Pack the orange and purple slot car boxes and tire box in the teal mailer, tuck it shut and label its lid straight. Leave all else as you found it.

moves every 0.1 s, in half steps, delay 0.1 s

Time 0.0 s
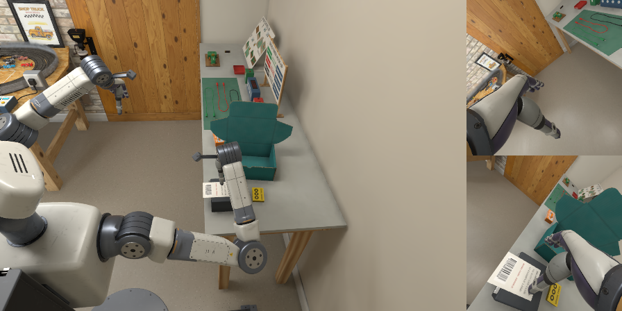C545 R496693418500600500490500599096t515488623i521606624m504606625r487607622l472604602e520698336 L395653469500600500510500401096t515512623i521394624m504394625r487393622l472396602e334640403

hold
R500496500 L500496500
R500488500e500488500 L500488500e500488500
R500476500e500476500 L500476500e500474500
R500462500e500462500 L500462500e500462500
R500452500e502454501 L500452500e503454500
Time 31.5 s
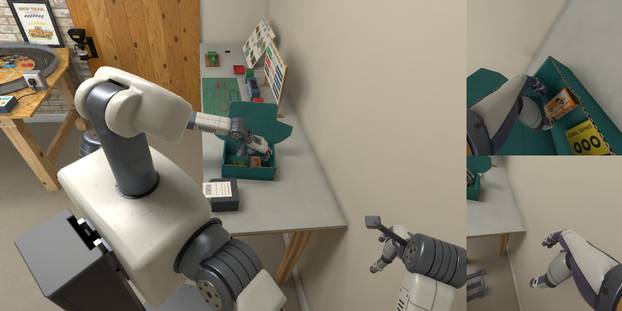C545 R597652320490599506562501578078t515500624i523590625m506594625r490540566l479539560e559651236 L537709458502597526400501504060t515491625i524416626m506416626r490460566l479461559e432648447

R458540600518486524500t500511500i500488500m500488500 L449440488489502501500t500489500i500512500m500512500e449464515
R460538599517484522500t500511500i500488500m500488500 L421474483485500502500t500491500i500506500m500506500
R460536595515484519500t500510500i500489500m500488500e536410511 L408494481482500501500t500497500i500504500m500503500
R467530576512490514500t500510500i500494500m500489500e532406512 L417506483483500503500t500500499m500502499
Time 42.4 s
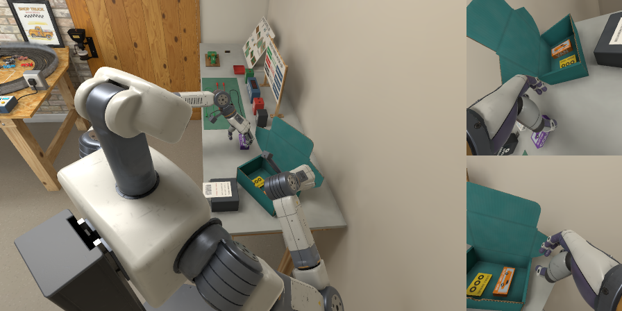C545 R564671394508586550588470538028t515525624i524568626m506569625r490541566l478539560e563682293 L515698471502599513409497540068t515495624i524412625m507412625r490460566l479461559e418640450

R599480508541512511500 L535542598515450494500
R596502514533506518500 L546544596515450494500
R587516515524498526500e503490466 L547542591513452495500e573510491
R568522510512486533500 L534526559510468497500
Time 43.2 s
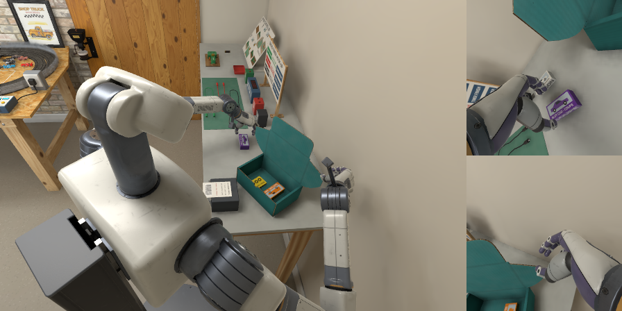C545 R592669397481566573593489534028t515525624i524568626m506569625r490541566l478539560e567675278 L525709499498597525400500492068t515495624i524412625m507412625r490460566l479461559e432644448

hold
R500502500499498503500
hold
hold
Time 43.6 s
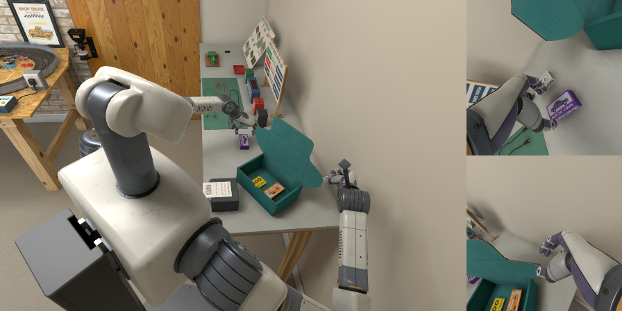C545 R594671396466564569590500544028t515525624i524568626m506569625r490541566l478539560e570671276 L525709499498597526400500492068t515495624i524412625m507412625r490460566l479461559e432644448

L498524501
L498548501t500498500i500501500
L496562500t500493500i500504500m500503500r500500499
L498554501t500498500i500501500m500500501r500500501
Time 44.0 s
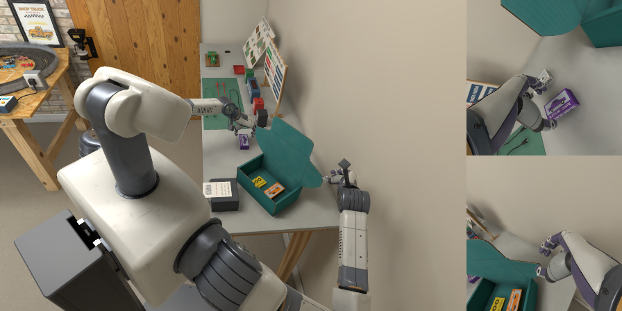C545 R593671396466564569590500544028t515525624i524568626m506569625r490541566l478539560e570671276 L524712499498597526400500492068t515495624i524412625m507412625r490460566l479461559e433646448

L498544501t500493500i500504500m500504500r500500499
L500534500t500501500i500500501m500501500r500500501
L499520498i500499500
Li500499500
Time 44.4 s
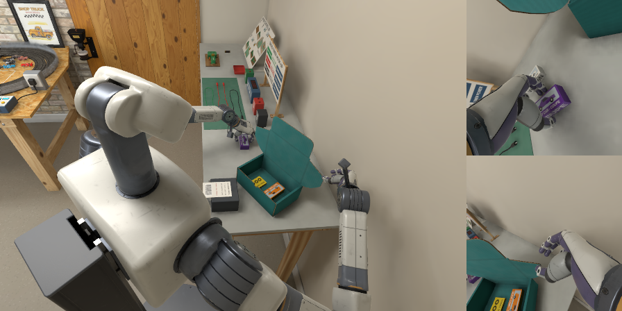C545 R593671396466564569590500544028t515525624i524568626m506569625r490541566l478539560e570671276 L524723499498597526400500492059t515489624i524415626m507415625r490460566l479461559e436651445

hold
Lt500494500i500505500m500506500
Lt500487500i500512500m500512500
Li500512500m500512500
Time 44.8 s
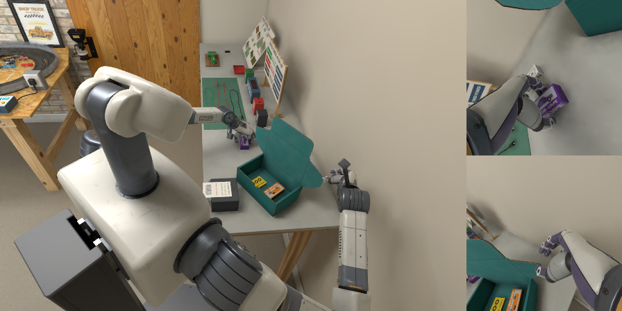C545 R593671396466564569590500544028t515525624i524568626m506569625r490541566l478539560e570671276 L524724499498597526400500492056t515488624i524417626m507418625r490460566l479461559e436652445

Lt500489500i500512500m500511500
Lt500494499i499503499m499503499r500500499
Lt502474493i498510497m499510496r500500497l500499498
Lt504458485i498518495m499517493l500500497
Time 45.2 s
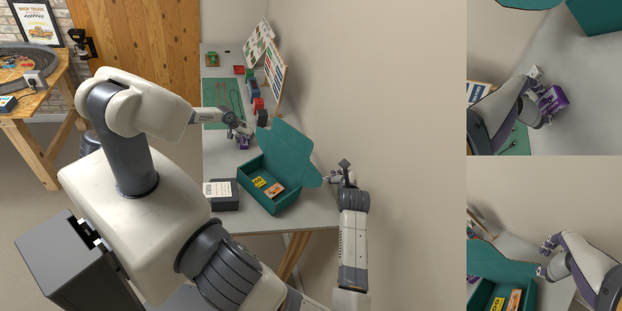C545 R593671396466564569590500544028t515525624i524568626m506569625r490541566l478539560e570671276 L524724499498597526400500492042t515483625i524426626m507426626r490460566l479461559e436652445

Lt505456482i498521494m499520492r500500497l501500497
Lt505455481i498525493m499524491r500500497l501499498
L500500500i498526493r500500497l501499498
Lt504456481r500500497l500500498
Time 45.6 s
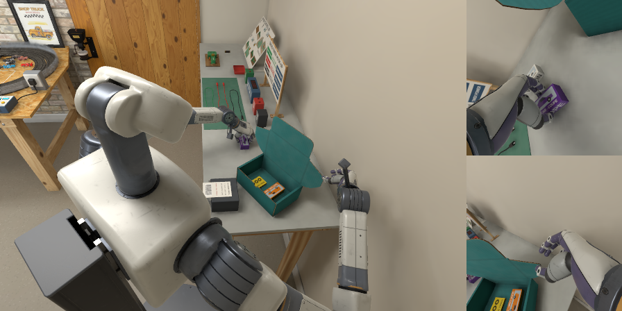C545 R593671396466564569590500544028t515525624i524568626m506569625r490541566l478539560e570671276 L524724499498597526400500492039t516479624i523425625m505426625r490460562l479460556e436652445

Lt504457482i498524494r500500497l500500498
Lt504459483i498522494m500521492l500500498
Lt503461485i498521494m500520493r500499497l500499498
L498482501t503465488i498519495m500518494
L494452501500502500500t502466489i498518496l500499499
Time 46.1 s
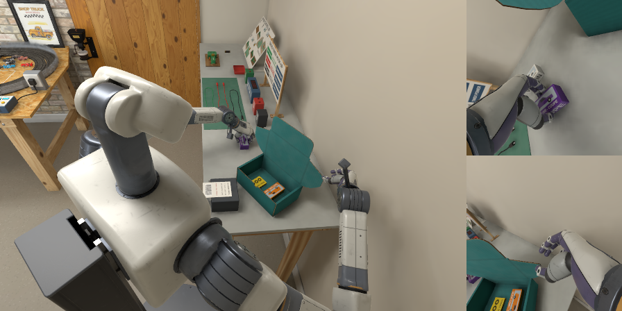C545 R593671396466564569590500544028t515525624i524568626m506569625r490541566l478539560e570671276 L524724499498597526400500492039t515479624i524426625m506426625r490460559l479460553e436652445

L485432495500508500500t502467489m500517495r499499499l500499499
L474436475500516500500i498517496e445464520
L467446443500524500500t503468490r500499499e428466518
L470448407500530500500r500498499
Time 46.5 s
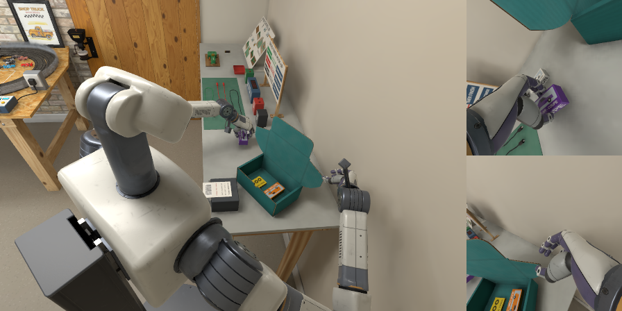C545 R593671396466564569590500544028t515525624i524568626m506569625r490541566l478539560e570671276 L522714498499597526400500498039t515480624i524426625m507425625r490459557l478458551e429647448

L476450382498534501500
L480452376498534501500
L483454381498532501500
L485456384498532501500t503466489i498518496m499518494
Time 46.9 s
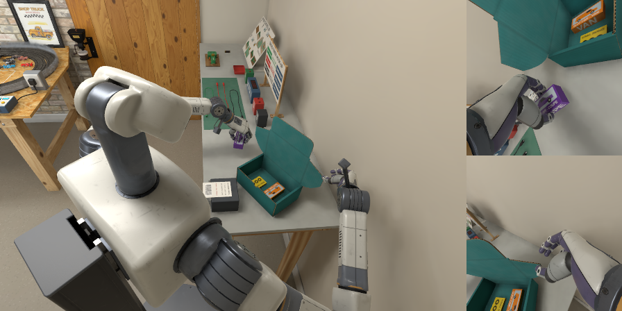C545 R593671396466564569590500544028t515525624i524568626m506569625r490541566l478539560e570671276 L517704478505596526402500519039t515480624i524426625m507426625r490457556l478458551e414641450

L496462387498532501500e480482502
L512472392498532501500e502486503
L539482399498532501500
L566492405498534501500
